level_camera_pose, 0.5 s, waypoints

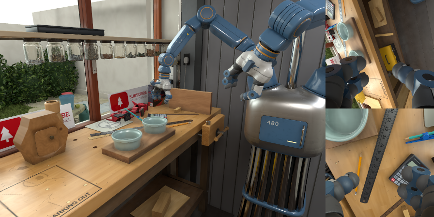R -7 281 1178, -11 99 -2, -62 -6 78, 57, tips 0 -41 112, 15 40 113, -15 38 112. L 233 121 645, -33 84 43, 51 54 -67, 36, tips 0 30 116, 15 -29 117, -15 -28 117. Camera 441, 0 28 96, 100 0 0
R498570544489599498438494578057t500500500i500500500m500500500 L558530411467584543551554433036t500500500i500500500m500500500

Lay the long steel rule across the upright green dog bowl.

R498581545499600497455502589045t500506496i500493496m500493498 L558530411467584543551554433037
